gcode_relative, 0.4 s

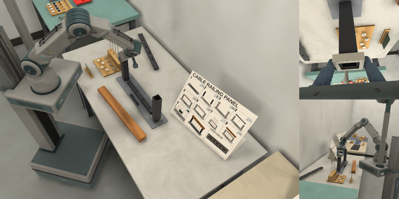R 416 319 218, -46 45 -76, -70 -71 0, 57. Base. Camera 849 -770 1220, -15 62 -77, 97 24 0

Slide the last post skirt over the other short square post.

G91 G1 X-0.5 Y0.2 Z-58.2 A0.0 B0.0 C0.0 S45.2
